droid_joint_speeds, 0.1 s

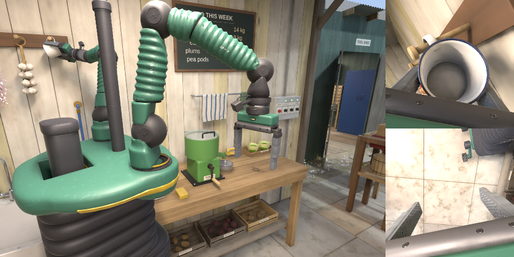R joints 46 2 -1 121 0 57 -47, 284 -433 1400, 0 0 -100, 0 100 0, 110. L joints 46 24 -47 74 88 -41 62, -11 831 1841, -63 75 20, 46 57 -69, 81. Torso joints 991. Base. Camera -230 -722 1643, 65 72 -25, 74 -67 -2

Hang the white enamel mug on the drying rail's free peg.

[0.00, 0.00, 0.00, 0.00, 0.00, 0.00, 0.00, 0.00, 0.07, 0.10, 0.03, -0.10, 0.07, 0.01, -0.01, 0.36, 0.000, 0.000, 0.000, 0.00]
